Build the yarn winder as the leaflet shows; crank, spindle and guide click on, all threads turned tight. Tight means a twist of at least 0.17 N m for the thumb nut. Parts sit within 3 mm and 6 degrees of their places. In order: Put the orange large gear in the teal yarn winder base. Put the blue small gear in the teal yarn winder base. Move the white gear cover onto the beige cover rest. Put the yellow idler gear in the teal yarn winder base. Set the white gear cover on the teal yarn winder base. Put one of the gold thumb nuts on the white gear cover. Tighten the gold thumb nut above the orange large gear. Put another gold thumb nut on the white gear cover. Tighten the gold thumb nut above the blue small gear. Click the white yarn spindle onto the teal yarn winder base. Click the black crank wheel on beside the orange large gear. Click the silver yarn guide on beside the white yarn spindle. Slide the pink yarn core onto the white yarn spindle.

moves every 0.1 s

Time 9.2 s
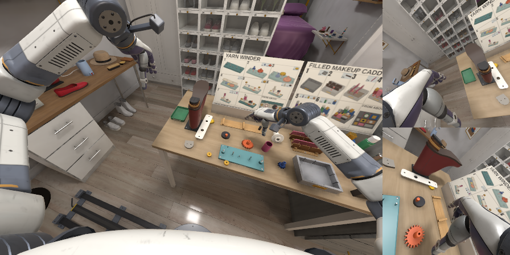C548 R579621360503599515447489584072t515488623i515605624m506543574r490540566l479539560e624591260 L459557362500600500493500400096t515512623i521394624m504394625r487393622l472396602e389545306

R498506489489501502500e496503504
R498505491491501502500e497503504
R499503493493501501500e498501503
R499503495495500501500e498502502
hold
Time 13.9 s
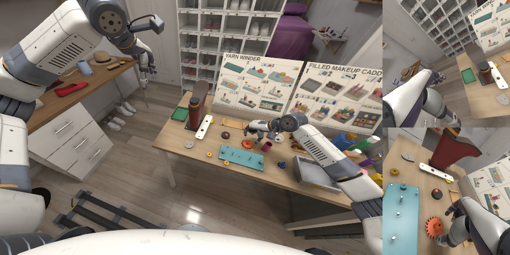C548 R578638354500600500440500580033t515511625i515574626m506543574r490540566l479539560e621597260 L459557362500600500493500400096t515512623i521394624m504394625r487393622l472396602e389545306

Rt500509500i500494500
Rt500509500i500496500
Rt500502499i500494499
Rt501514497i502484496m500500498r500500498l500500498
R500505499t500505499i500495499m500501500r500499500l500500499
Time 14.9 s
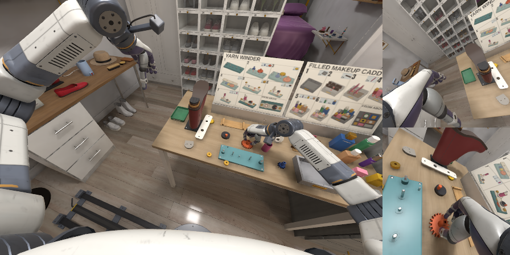C548 R578646354500600500440500580014t515527624i516567625m506544574r490540566l478539560e619600259 L459557362500600500493500400096t515512623i521394624m504394625r487393622l472396602e389545306

hold
hold
Rt500505500i500495500
R500500500
Rt500505500i500495500
Rt500504500i500494500
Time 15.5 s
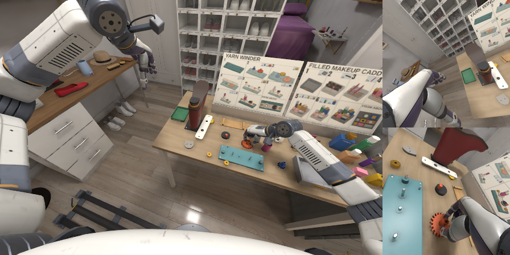C548 R578646354500600500440500580007t515531624i516563626m506544574r490540566l478539560e619600259 L459557362500600500493500400096t515512623i521394624m504394625r487393622l472396602e389545306

Rt500504500i500495500
Rt500502499i500496499
Rt501509497i502490496m500500498r500500498l501500498
Rt502516495i503484494m500500497r500500497
Rt502519494i503483494m500500497r500500497l501500497
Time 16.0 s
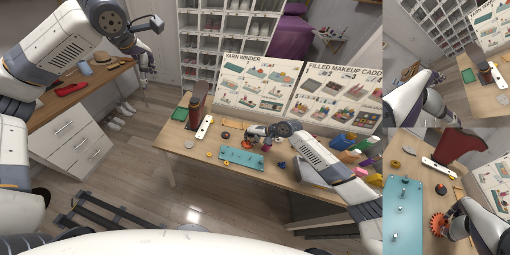C548 R578646354500600500440500580004t515532624i516559625m506544572r490540564l479539558e619600259 L459557362500600500493500400096t515512623i521394624m504394625r487393622l472396602e389545306

Rt502516495i502486495m500500497r500500497
Rt501509497i501492497m500500497r500500497l501500498
Rt501507498i501493498m500500497r500500497l500500498
Rm500500497r500500497l500500498
R500499500m500500497l500500498
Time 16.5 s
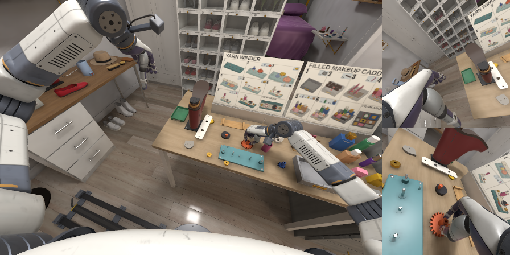C548 R578646354500600500440500580004t515533624i516560625m506544568r490540560l479539555e619600259 L459557362500600500493500400096t515512623i521394624m504394625r487393622l472396602e389545306

R500492499m500500497r500501498l500501498
R499483496500498500500
R496474486500492500500m500501497r500501498l500501498
R493470475500486500500
R491472462500480500500
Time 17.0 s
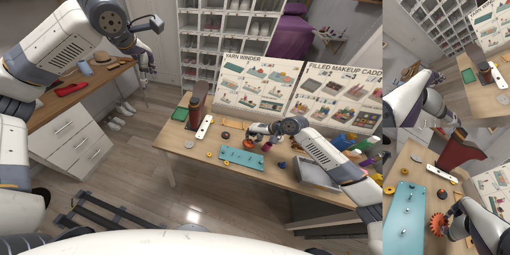C548 R576638349500600500433500574005t515533624i516560625m506545563r490541557l478541552e623596257 L459557362500600500493500400096t515512623i521394624m504394625r487393622l472396602e389545306

R490478455500475500500t501509498i501490497r499502499l500501499
R490488455499475500500t501511497i502489496
R491496463499479500500t501513496i502487495
R493504474499485501500t502515495i503486495
R496508484499491501500t502517494i503485494
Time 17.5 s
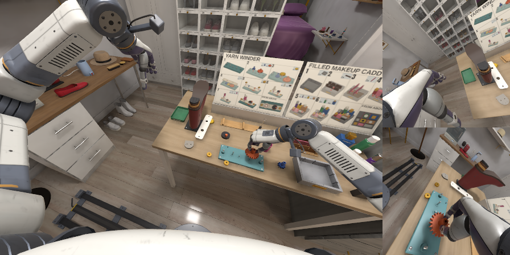C548 R572632331500600500411500546004t515533624i516559625m506545563r490543556l478542551e628590249 L459557362500600500493500400096t515512623i521394624m504394625r487393622l472396602e389545306

R498506493t502515495i502486495
R499503497t501509497i500492497
R500501500500500500500t501507498i500493498
R500500500
hold
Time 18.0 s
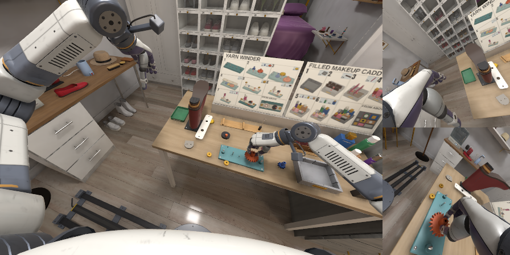C548 R571634329500600500409500542004t515533624i516560625m506545563r490543556l478542551e629590248 L459557362500600500493500400096t515512623i521394624m504394625r487393622l472396602e389545306

R501500500
R502502501501500501500
R503504501
R502506501501500501500
R501506500
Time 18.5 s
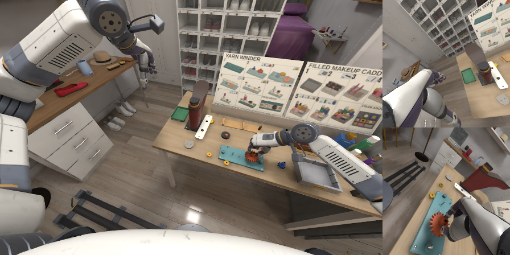C548 R572635329499600501409499542004t515533624i516560625m506545563r490543556l478542551e629591247 L459557362500600500493500400096t515512623i521394624m504394625r487393622l472396602e389545306

R499506500
R500506500
R500506500
R500506500
R500505500
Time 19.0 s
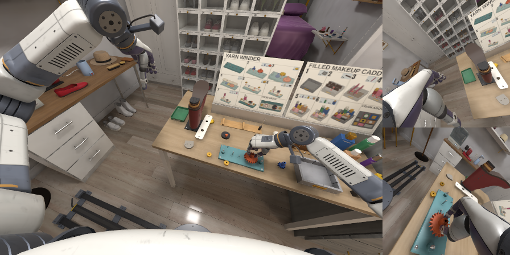C548 R572638329499600501409498542004t515533624i516560625m506545563r490543556l478542551e628592246 L459557362500600500493500400096t515512623i521394624m504394625r487393622l472396602e389545306

R500505500
R500506500
R500506500
R500506500
R500505500
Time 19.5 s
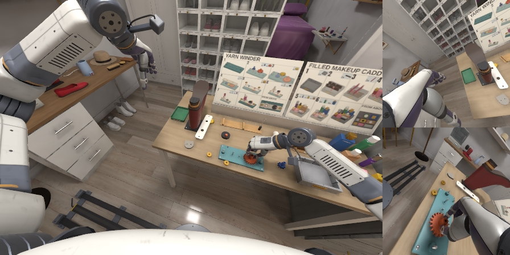C548 R572641329499600501409498542004t515533624i516560625m506545563r490543556l478542551e628593246 L459557362500600500493500400096t515512623i521394624m504394625r487393622l472396602e389545306

R500506500
R500504500
hold
R500501500
hold
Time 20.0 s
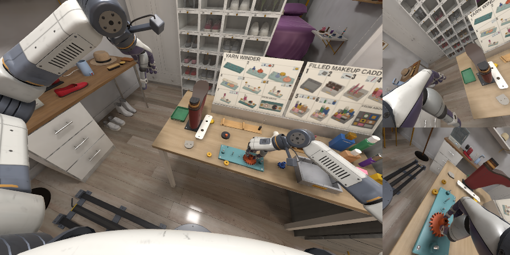C548 R572643329499600501409498542004t515533624i516560625m506545563r490543556l478542551e627593246 L459557362500600500493500400096t515512623i521394624m504394625r487393622l472396602e389545306

hold
Rt500503499i501496499
Rt500499500i500500501
Rt500498500i500502500
Rt500496500i499504499
hold
Rt500499500i499504500m500500501r500500501l500500501
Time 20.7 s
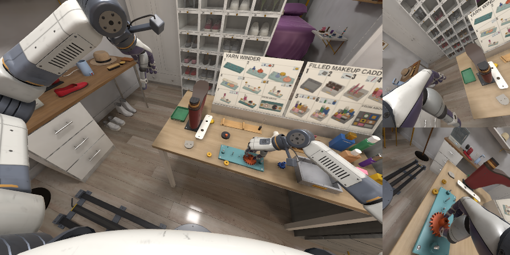C548 R572643329499600501409498542010t515529624i515564625m506545563r490543556l478542551e627593246 L459557362500600500493500400096t515512623i521394624m504394625r487393622l472396602e389545306

Rt500499500i500502500m500499505r500500503l500498504
Rm500499504r500499503l500499503
R502495502t500498500i500501500m500499507r500498506l501498505
R505486507500501500500m500500504l501500503
R514480519500503500500m500501504r500500504l500501503
